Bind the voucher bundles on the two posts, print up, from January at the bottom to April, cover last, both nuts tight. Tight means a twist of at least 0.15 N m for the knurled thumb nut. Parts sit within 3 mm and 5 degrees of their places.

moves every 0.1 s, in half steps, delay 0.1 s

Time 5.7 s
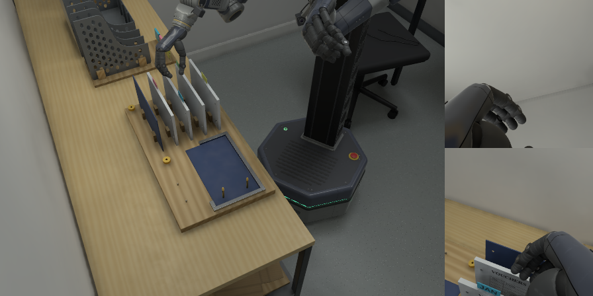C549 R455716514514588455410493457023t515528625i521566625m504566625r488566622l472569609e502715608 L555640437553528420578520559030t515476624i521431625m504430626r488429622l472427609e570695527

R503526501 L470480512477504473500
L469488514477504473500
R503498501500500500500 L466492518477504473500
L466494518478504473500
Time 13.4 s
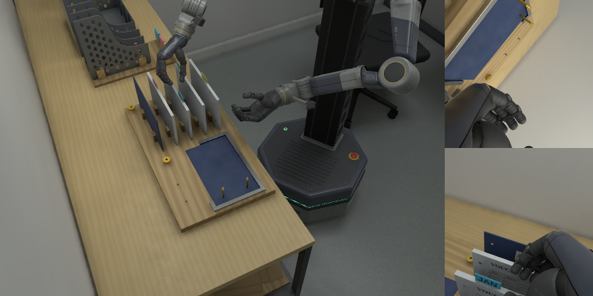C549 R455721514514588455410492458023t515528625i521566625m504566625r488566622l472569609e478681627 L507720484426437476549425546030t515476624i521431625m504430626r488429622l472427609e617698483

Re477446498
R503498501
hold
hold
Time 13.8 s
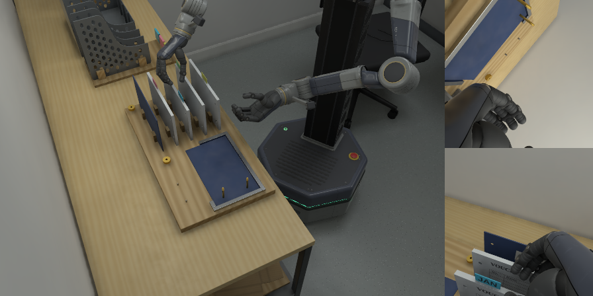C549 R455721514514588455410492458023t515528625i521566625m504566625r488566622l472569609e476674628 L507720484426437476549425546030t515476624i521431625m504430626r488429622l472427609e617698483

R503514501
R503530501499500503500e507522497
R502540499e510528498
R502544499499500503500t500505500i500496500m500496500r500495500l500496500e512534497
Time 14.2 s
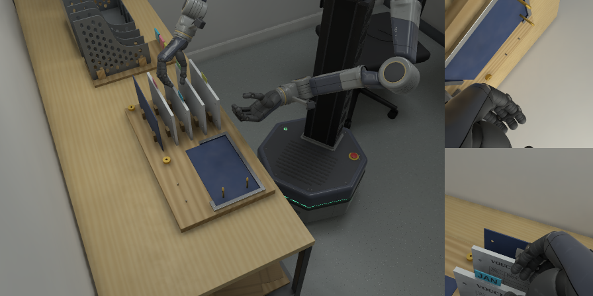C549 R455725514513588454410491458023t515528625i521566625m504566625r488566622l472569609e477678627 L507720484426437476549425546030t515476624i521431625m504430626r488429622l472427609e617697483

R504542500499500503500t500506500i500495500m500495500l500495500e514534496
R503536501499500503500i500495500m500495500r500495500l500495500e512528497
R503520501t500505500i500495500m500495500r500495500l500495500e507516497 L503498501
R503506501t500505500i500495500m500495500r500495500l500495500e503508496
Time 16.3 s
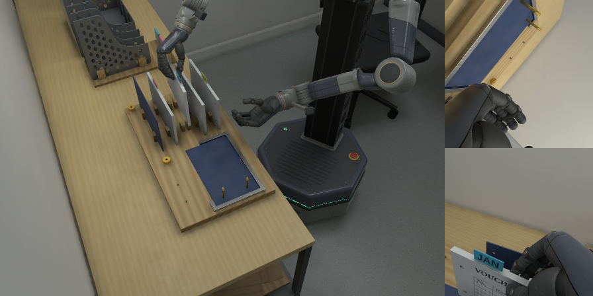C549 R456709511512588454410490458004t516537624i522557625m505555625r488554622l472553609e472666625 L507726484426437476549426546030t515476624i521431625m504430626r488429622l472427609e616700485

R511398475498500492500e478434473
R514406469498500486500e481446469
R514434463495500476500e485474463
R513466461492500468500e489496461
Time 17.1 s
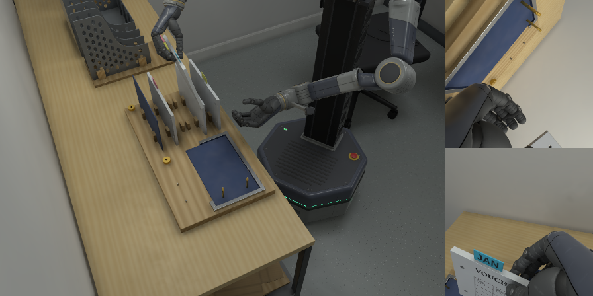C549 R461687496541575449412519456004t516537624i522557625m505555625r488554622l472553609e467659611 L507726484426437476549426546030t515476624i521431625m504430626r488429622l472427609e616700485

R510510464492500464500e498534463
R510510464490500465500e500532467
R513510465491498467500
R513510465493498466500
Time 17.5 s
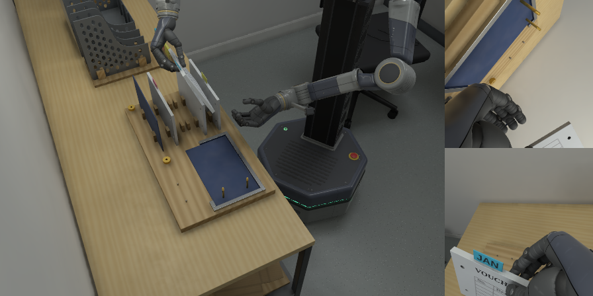C549 R463689488560558445420539454004t516537624i522556625m505555625r488554622l472553609e467667604 L507726484427436476549426546030t515476624i521431625m504430626r488429622l472427609e616700485

R510510464495500465500
R510512464492500464500
R513512465492500464500
R514512465492498464500
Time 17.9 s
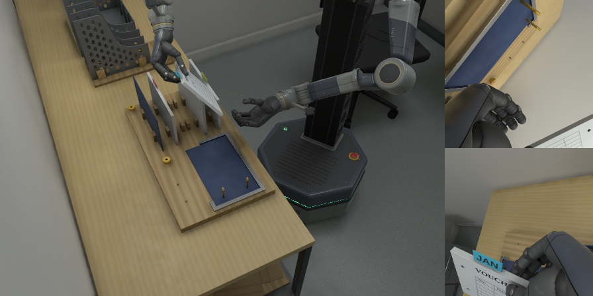C549 R466691480573537443434556451004t516537624i522556625m505555625r488554622l472553609e469675596 L507726484427436476549426546030t515476624i521431625m504430626r488429622l472427609e616700485

R514510463493498466500
R513510465494500468500
R511508473494500472500e510516464
R509506482495500480500
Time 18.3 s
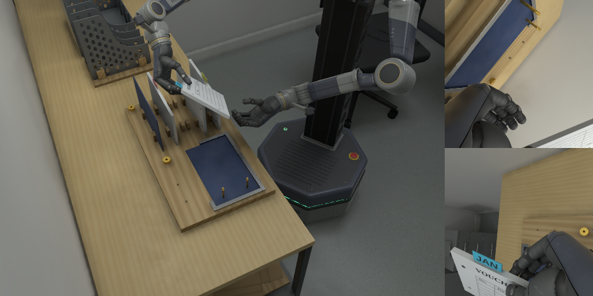C549 R468693472581514443450569447004t516537624i522556625m505555625r488554622l472553609e472680587 L507726484427436476549426546030t515476624i521431625m504430626r488429622l472427609e616700485

R506502493499500489500
R504498498
hold
hold
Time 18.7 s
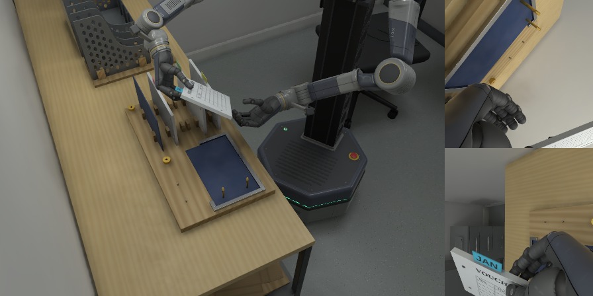C549 R469693470582508443455572446004t516537624i522556625m505555625r488554622l472553609e472680585 L507726484427436476549426546030t515476624i521431625m504430626r488429622l472427609e616700485

hold
hold
L502500499
Rt500522491i499488495m500496498r500496498 L500500500
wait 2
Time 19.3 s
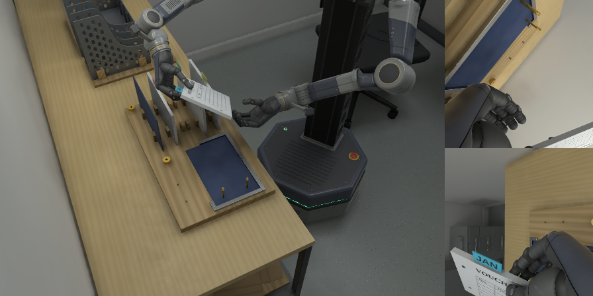C549 R469693470582509443455572447004t516537624i522556625m505555625r488554622l472553609e472680586 L507726484427436476549426546030t515476624i521431625m504430626r488429622l472427609e615700486

hold
L493480499503500496500
L482464495504498494500
L469456490
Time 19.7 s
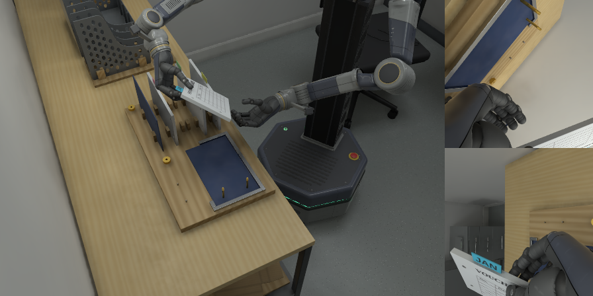C549 R469693470582509443455572447004t516537624i522556625m505555625r487554621l472553609e472680586 L505724483426438475548425545030t515476624i521431625m504430626r488429622l472427609e615698484

L457456487501500497500t500497501i500504500m500505500r500504500l500504500
L451456485t500496501i500505500r500505500
L453458484t500495500i500505500m500506500r500505500l500505500
L458462486t500494500i500505500m500506500r500505500l500505500
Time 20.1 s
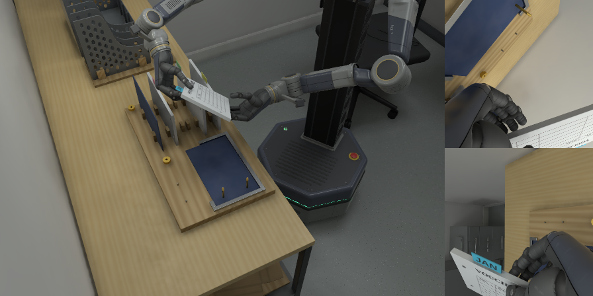C549 R469693470582509443455572447004t516537624i522556625m505555625r487554621l472553609e472680586 L495715480425439474546424545023t515473625i521434625m504435626r488433622l472431609e609694483

L468468488t500495500i500505500m500506500r500505500l500506500
L485482496t500495500i500505500m500506500r500505500l500506500
L497492499t500495500i500506500m500506500r500505500l500506500
Lt499495500i500506500m500500499r500505500l500506500
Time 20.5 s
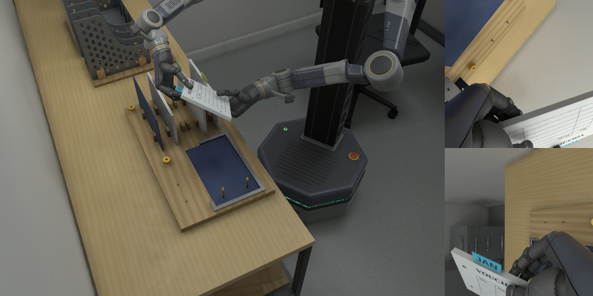C549 R469693470582508443455572447004t516537624i522556625m505555625r487553621l472553609e472680586 L489710478425439474546423545011t516467625i521440626m504441626r488439622l472438610e605692483

Lt499495500i500506500r500505500l500506500
Lt500497499i500502499m500503499r500508500l500507500
Lt501491496i500505497m500506499r500505499
Lt502484493i499508496m500507498r500503499
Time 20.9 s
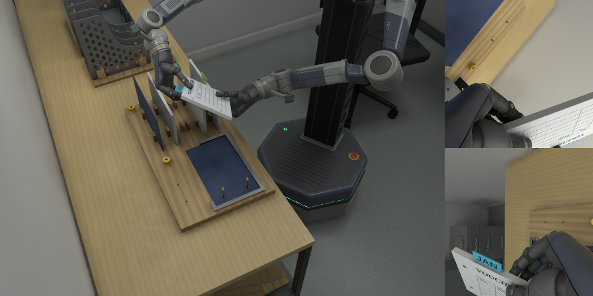C549 R469693470582508443455572447004t516537624i522556625m505555625r487553621l472553609e472680586 L489710478425439474546423545006t515465625i521444626m504443625r487445623l472446610e605692483

Lt502481493i499509496r500503499
Lt502482494r500502499
hold
Lt501483494r501503499
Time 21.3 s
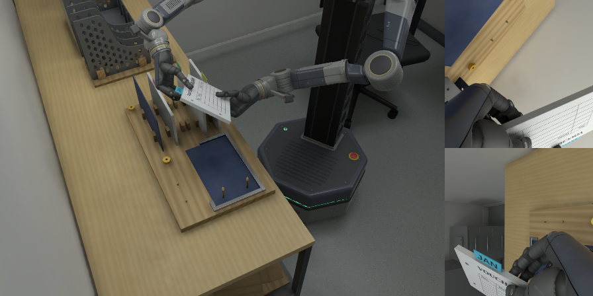C549 R469693470582509443455572447004t516537624i522556625m505555625r487552621l472553609e472680586 L489710478425439474546423545004t516463624i521444625m504445625r487446622l472447610e605692483

hold
R503498501498500501500t500512496i499494498m500499500r500499500
R501496502t500501500i500499500m500499500r500499500
Rt500499500i500501500m500502500r500502500l500502500
R501496502t500498500i500503500m500503500r500503500l500503500
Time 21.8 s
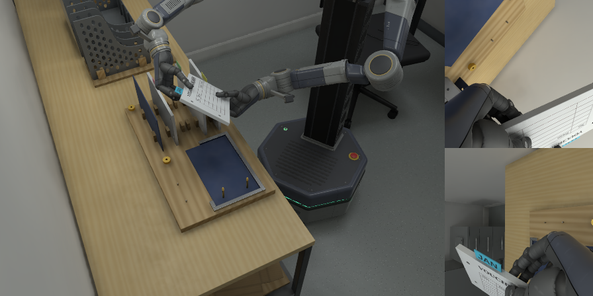C549 R468693470581508443455571446007t516535625i522558626m505556625r487552621l472553609e472681586 L489710478425439474546423545004t516463624i521443625m504445625r487447622l472448610e605692483

R501496502t500497500i500504500m500504500r500505500l500505500
R501496502t500493499i500507499m500508500r500512500l499509500
R489492505t499493499i500508499m500508500r500509500l498512501 L513502499t500485494i500512496
R472482511i499507499r500508501l500509501 L528510494
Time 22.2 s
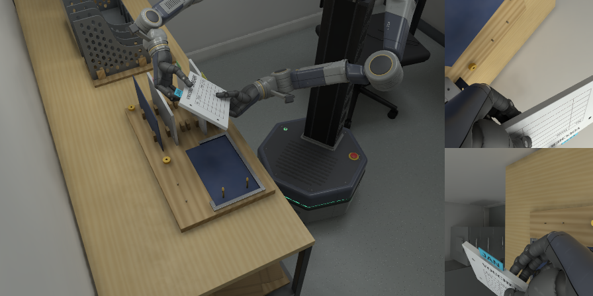C549 R467693470582508443455571446021t516529624i522565625m505563625r487563621l472563609e472680585 L490710478425440474546423545004t516462624i521442625m504445625r488448622l472448610e606692483

R469482523502500508500t499498500i499504500l501505500 L533520491505494497500
R483490543504500522500i500499500l501502500 L527526492515488493500
R498502556506500532500r500501500e490488560 L517528494520482491500
R513510560506502537500 L505524497522480490500
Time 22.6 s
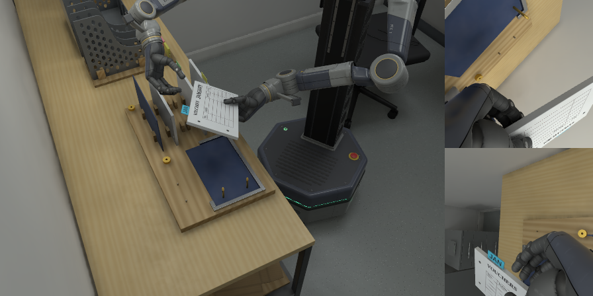C549 R462691478579521443445565448025t515527624i521567625m505566625r487566622l472569609e470677593 L495716475425446462539417541004t516464624i521443625m504446624r488448622l472448610e610696484

R523514558507502539500 L499524498523480487500
R525516554509500538500 L496524497523480487500
R526516552508500536500i500499501 L497524495524480489500t499483494i499510497
R527516554508502536500e506484559 L497524495524480489500
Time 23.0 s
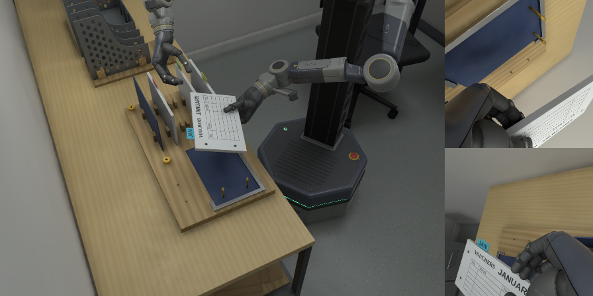C549 R466696490569546444428550452024t515527624i521567625m505566625r487567622l472569609e470676607 L494723474428462443525408530004t516464624i521444625m504446624r488448621l472448610e605698487

R528514555506502537500e507480558 L497524495524480489500
R526514556506500537500 L498522496523480487500
R525516554508500536500 L496522497523480487500
R527518554509502538500 L496522495524480489500
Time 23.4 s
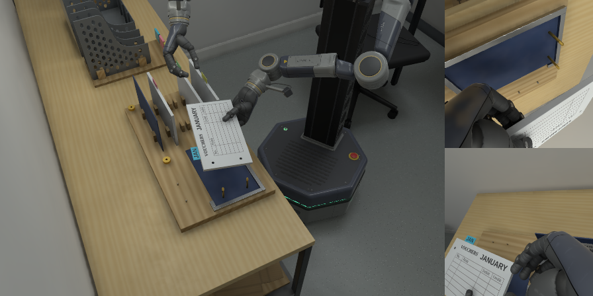C549 R470701503553565446416530455024t515527624i521566626m505566625r487567622l472569609e472673620 L494729472435480427513402515004t516464624i521443626m504446624r488448621l472448610e598697491

R527520554509502538500e514490544 L497526495520482491500
R527518554508500536500e517494541 L498534496515486493500
R527518554508500536500e520502539 L499538498509490496500
R528518555508502536500e524510537 L502538499505496497500
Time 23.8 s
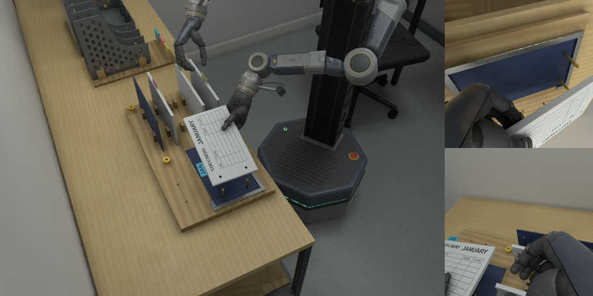C549 R474706514531580449410508457024t515527624i521566626m505566625r487567622l472569609e476672631 L493737471443493418506400504004t516464624i521443626m504446624r488448621l472448610e592697495

R526532552507502534500t500502499i500498499r500499500l500499500 L504528500
R522554543507500530500t501508499i499495499m500499500 L503512501
R515562528506500522500t500502500i500498500m499500500
R509558514t501508498i500496499m500498499e527538511
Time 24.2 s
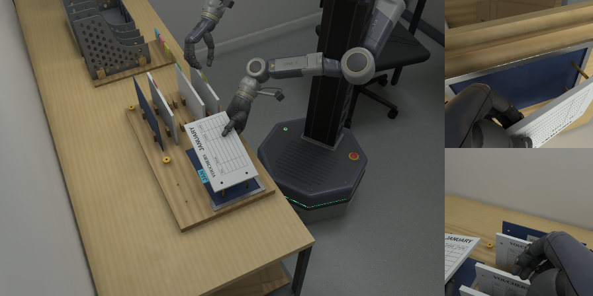C549 R478716524513587453410490458017t515532623i521562625m504565625r487566622l472568609e484680638 L493742471443494418505400503004t516464624i521443626m504446624r488448621l472448610e592698496

R504542503t500497501i500503501m500500501e515522504 Lt498483494i499510496
R503520501m500500501e506510499
R501504502501500502500i500503501
R503498501
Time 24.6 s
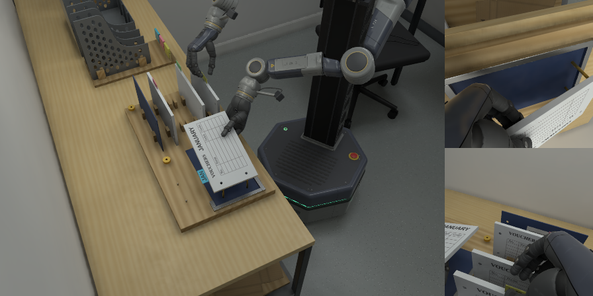C549 R478722524511588453410489458021t515529624i521565626m504565626r487566622l472568609e487684638 L493742471443494418505400503004t516464625i520443625m504446624r488448621l472448610e592698496

hold
hold
R503512501 L504504498496498497500
R503528501 L503512496493496494500
R503538501 L502514499495498494500
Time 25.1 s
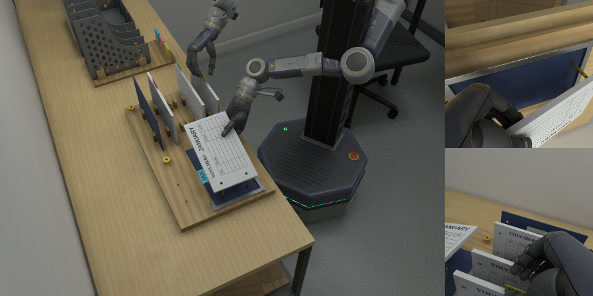C549 R478724524511588453410489458021t515529624i521565626m504565626r487566622l472568609e488685638 L493743470444494418504400505004t516464625i520443625m504446624r488448621l472448610e590698497

R503540501t500504500i500494500m500495500r500495500l500495500e511518499 L502514499
R503536501t500505500m500494500 L504514498
R503530501t500505500i500493500m500494500r500495500l500494500 L504514500498500501500
R503518501t500505500i500493500m500494500r500495500l500494500 L503516501
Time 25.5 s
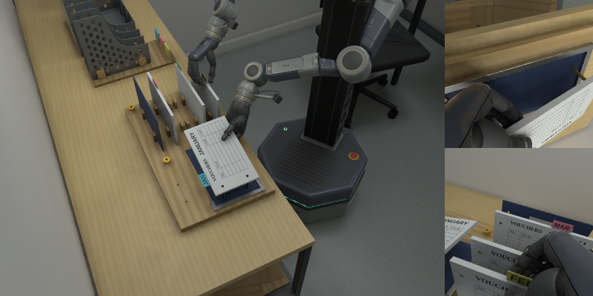C549 R478733524511588453410489458012t515533624i521560626m504560626r487561622l472564609e491689638 L493746470444494417501400506004t516464625i520443625m504446624r488448621l472448610e589699499

Rt499504500i500493500m500494500r500495500l500494500 L503520501
Ri500495499m500494499r500494500l500494500 L503520501t497483493m500502499
Rm500499499r500492500l500492500 L503518501
Rt501512496i499493497m500498498r500492500 L504510500
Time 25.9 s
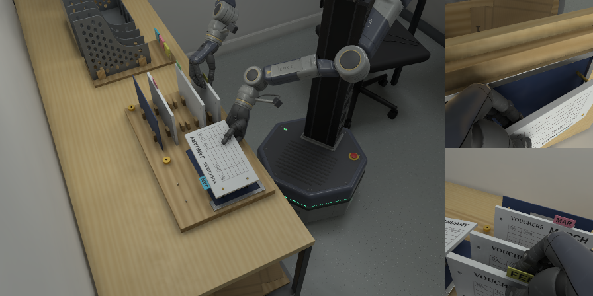C549 R478734524511588453410489458006t515534625i521555626m504555626r487555622l472556610e491690639 L493751470444494417501400507004t515463624i520443625m504445625r488448622l472448610e588700501

Rt502521492i499489496m500497498r501497499 L504502500
Rt503526489i499487495m500494497r501495498
Rt502525490r501494497l501497499
R504498500r501495497
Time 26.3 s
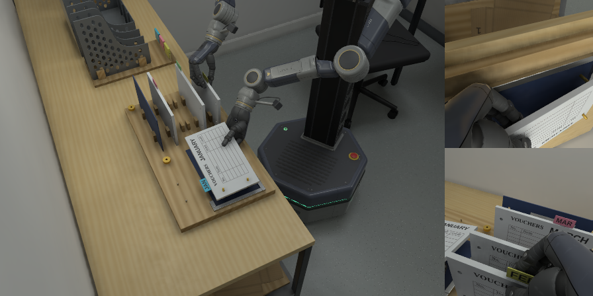C549 R478734524511588453410489457004t516535625i522554626m503554625r487553623l472553610e491690639 L493752470444494417501400506004t515463624i520443625m504445625r488448622l472448610e588700501

Rt502523491m501495498r501494497
Rr501495498 L503494501
Rt502524490r501496498
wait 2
L503494501505498496500t499492497i500505498m500502499r500501500
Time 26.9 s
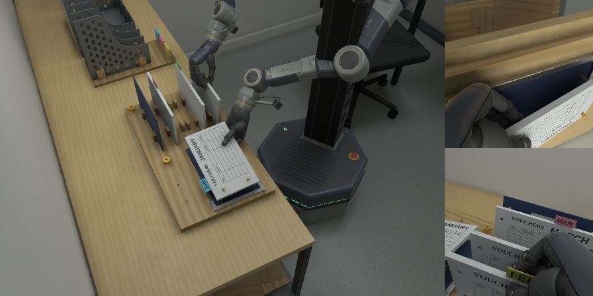C549 R478734524512588453410489457004t516535625i522554626m504554625r487553622l472552610e491690638 L493752470444494417501400506004t515463624i520443625m504445625r488448622l472448610e588700501

L505492502512498492500t499500500i500501500m500501500r500501500
L511496504518500487500t500501500i500499500m500498500r500498500l500498500
Rl502497499 L516500506524500485500t500503500i500498500m500497500r500497500l500497500
L521502508527500483500t500503500i500496500m500496500r500496500l500495500e508490483
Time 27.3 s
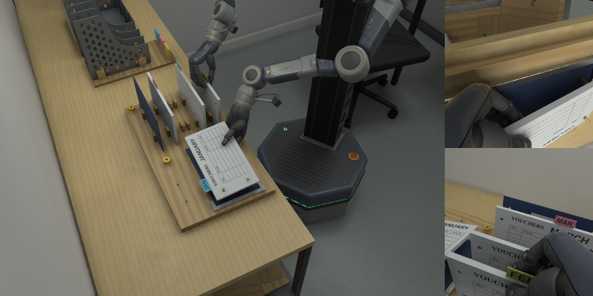C549 R478734524512588453410489457004t516535625i522554626m504554625r488553622l472553610e491690638 L494752470444507417493400496008t514465624i520441626m503443625r487446622l472447610e589699499

L527502510525500484500t500504500i500496500m500495500r500495500l500492500e508490483
L534504515522500485500r500494499l500492500
R503494501 L540506519518500487500i501499500r501493499l500494500
R503478501 L542506518516500488500t501501500r501494498l501495499
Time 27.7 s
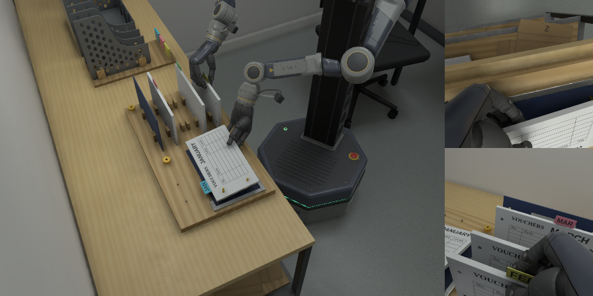C549 R478734524512588453410489457004t516535625i522554626m504554625r488553622l472553610e491690638 L500754473446528420482404478016t514469624i520437626m503438625r487438622l472437610e593698495

R503456501 L542504518517500490500r500498499l501496499
R505436497 L544504519512500492500r500501500l502497499
R507426492e464468484 L544502519506500495500m501500500l501500500
R509432487e462470476 L542500518504498498500r500502501l500502500
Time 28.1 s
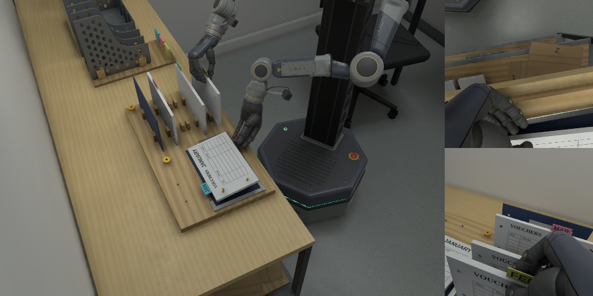C549 R478724523512588453410489457004t516536624i522554626m504554625r488553622l473552610e486684637 L509755478449540424475408468017t515469624i521437626m503437625r488435621l473432609e600701494

R510446484e469480472 L535500514
R507470488m500496498l499499500e482490480 L521498508
L508498503500500500500
hold
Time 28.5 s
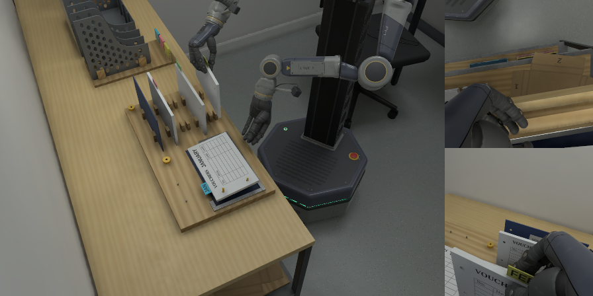C549 R480715521512588453410489458003t517536624i522555626m504554625r488552622l473550610e482682633 L514755480449541424475409467017t515469624i521437626m504437625r488436622l473434609e604703493

hold
R503496501500500500500
R503496501t500523490l501500499
L503500501
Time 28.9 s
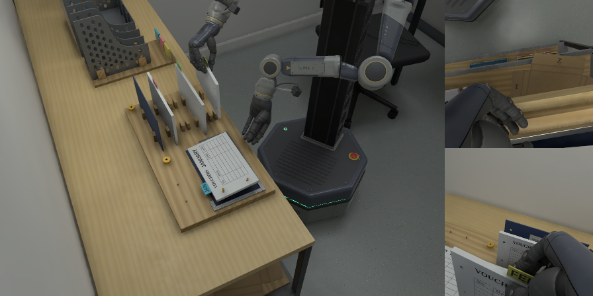C549 R479715521512588453410489458003t517536624i522555626m504554625r488552622l472550610e482682633 L514755480449541424475409467017t515469624i521437626m504437625r488436622l473434609e604703493

L503502501
hold
hold
hold
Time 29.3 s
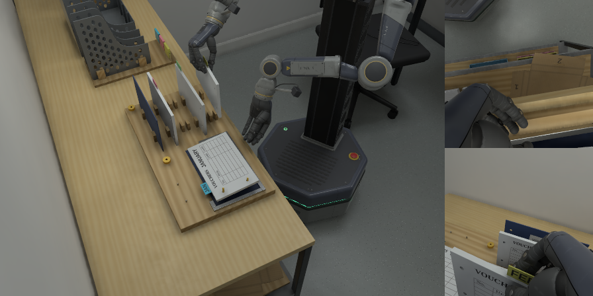C549 R479715521512588453410489458003t516536624i522555626m504554625r488552622l473551609e482682633 L514756480449541424475409467017t515469624i521437626m504437625r488436622l473434609e604703494

L503478501
L503458496
L496448478497502495500
L487450453495502489500
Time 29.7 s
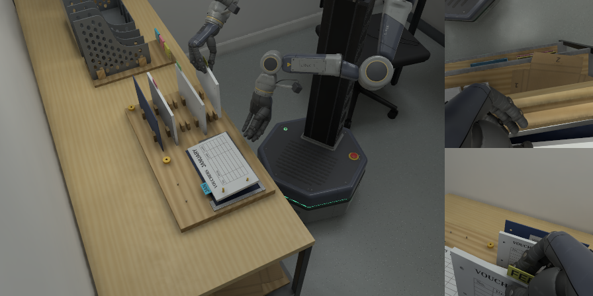C549 R479715521512588453410489458003t516536624i522555626m504554625r488552622l473551609e482682633 L514749478449542424473409468017t515469624i521437626m504437625r488436622l473434609e603701491

R503498501 L476468430493504485500
L471488414493506481500
Rl502500500 L470498408493506479500
L473500413491506480500
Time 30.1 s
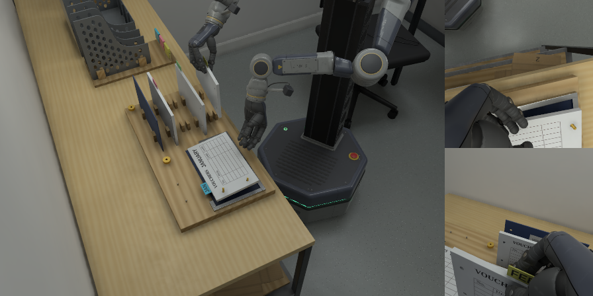C549 R479716521512588453410489458003t516536624i522555626m504554625r488552622l473551609e482682633 L508745460453545424460412474017t515469624i521437626m504437625r488436622l473434609e593692489

L480504434493504485500
L489508459496502491500
Rt499523491l499500500 L498506481498502496500
L502500495
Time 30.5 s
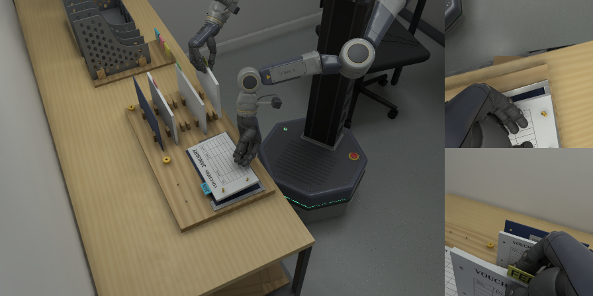C549 R479716521512588453410489458003t516536624i522555626m504554625r488552622l474551609e482682633 L504747450455546424452415478017t515469624i521437626m504437625r488436622l473434609e586687491

hold
hold
hold
L503504501
L503508501
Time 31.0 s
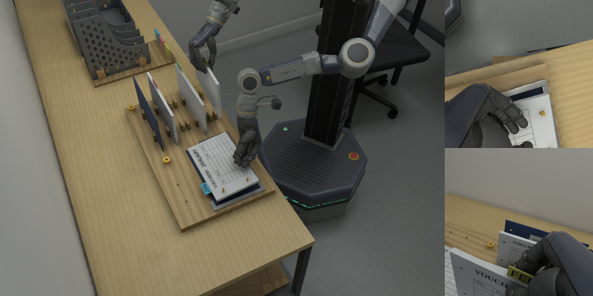C549 R479715521512588453410489458004t516535624i522555626m504554625r488552622l474551609e482682633 L504747450454546424452415478017t515469624i521437626m504437625r488436622l473434609e586687491

L504508503
L504508503
L504510500
L504510500
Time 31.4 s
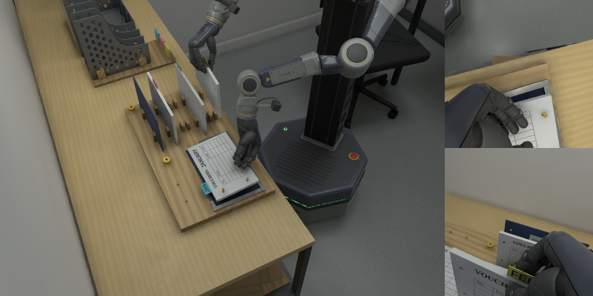C549 R479715521512588453410489458004t516535624i522555626m504554625r488552622l474551609e482682633 L504749450454546424452415478017t515469624i521437626m504437625r488436622l473434609e586688492

L503508501
L503508501
L503510501
L503510501
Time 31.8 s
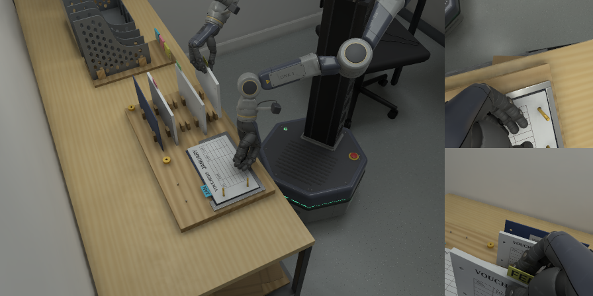C549 R479715521512588453410489458004t516535624i522555626m504554625r488552622l474551609e482682633 L505751450454546424452415478017t515469624i521437626m504437625r488436622l473434609e585688493

L503508501
L503508501
L504508500
L505508502
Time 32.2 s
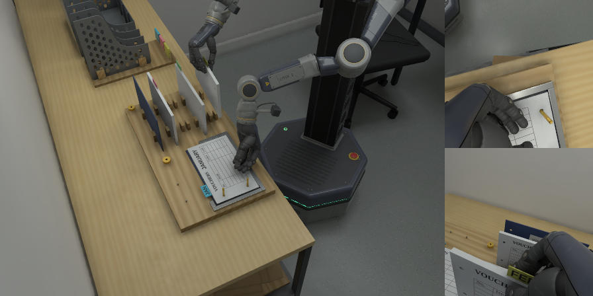C549 R479715521512588453410489458004t516535624i522555626m504554625r488552622l474551609e482682633 L504754450454546424452415478017t515469624i521437626m504437625r488436622l473434609e585689494

L503508501
L503508501
L503510501
L503512501r499498500
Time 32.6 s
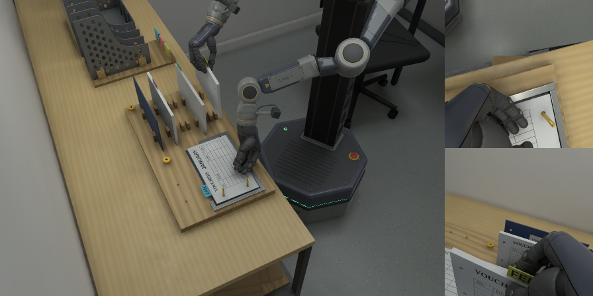C549 R479715521512588453410489458004t516535624i522555626m504554625r488552622l474551609e482682633 L505755450454546424452415478016t515469624i521437626m504439625r488439621l473434609e584689494

L502498499m499497501
Lr499495501
Lm499497501r499495501
hold
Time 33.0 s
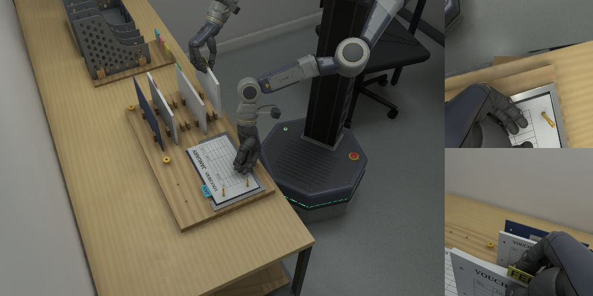C549 R479716521512588453410489458004t516535624i522555626m504554625r488552622l474551609e482682633 L504755450454546424452415477017t515469624i521437626m504438625r488438621l473434609e584689494

Lm500498501r499496501
Lm500498501r500496501
hold
L502502504r500496501
L503502505
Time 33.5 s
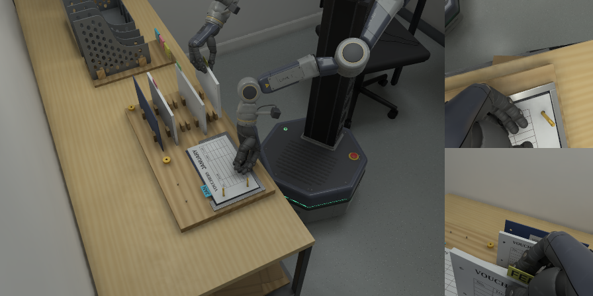C549 R479715521512588453410489458004t516535624i522555626m504554625r488552622l474551609e482682633 L504755450454546424452415478017t515469624i521437626m504437626r488437621l473434609e584689494

L503502505r499495501
hold
Ri498486494l499500500
hold
L504498505
L509482509
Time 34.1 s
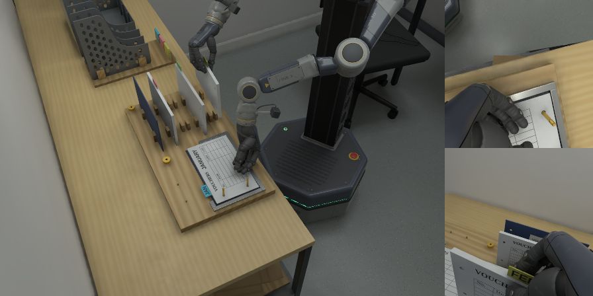C549 R479715521512588453410489458004t516536624i521554626m504554625r488552622l473551609e482682633 L504755450454546424452415478018t515469624i521437626m504436626r488436621l473434609e585689494

L517468517m500500499
L538468540m500501499r500501500
L559478565t500504500i500495500m500496500r501498500l500496500
L568484579497502504500t500507500i500493499m500494500r501496499l500493500
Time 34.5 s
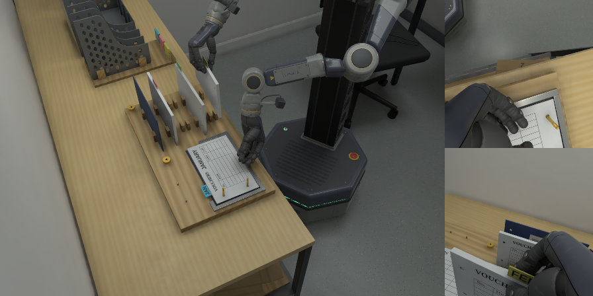C549 R479715521512588453410489458004t516536624i521554626m504554625r488552622l473551609e482682633 L511749459454546424452415478019t515470624i521436626m504436625r487433622l473433609e594693490

R502496499500500500500 L560484576493506510500
R498494490498500492500 L536484554486510518500i500497500r500498500
R494488478497500484500 L511484533482514522500
R490484465495500476500 L497484521481516525500e535512495
